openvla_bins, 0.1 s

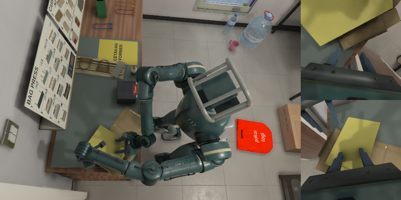R -172 244 1170, -78 27 57, -3 -92 39, 50. L -305 305 1128, -10 45 89, 35 85 -39, 59. Base. Camera 1259, 12 -39 -91

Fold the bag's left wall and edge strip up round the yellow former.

128 128 128 128 128 128 116 126 129 129 134 122 118 142 128 128 128
